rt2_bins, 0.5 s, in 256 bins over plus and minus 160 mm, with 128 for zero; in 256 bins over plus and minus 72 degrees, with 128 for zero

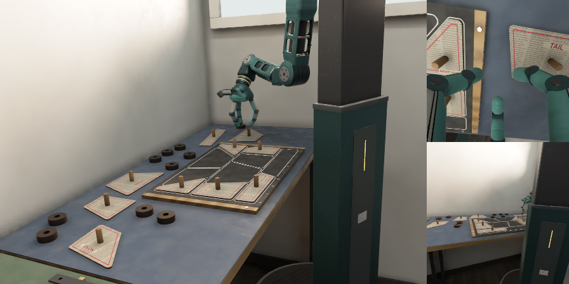R 376 39 916, -1 0 -100, 13 -99 0, 48, tips 0 -32 152, 28 16 152, -28 16 152. Base. Camera -879 1044 1287, 80 -54 -27, -57 -82 -6

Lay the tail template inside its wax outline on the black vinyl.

0 177 67 110 128 128 95 173 128 128 128 128 128 128 128 128 128 128 128 128
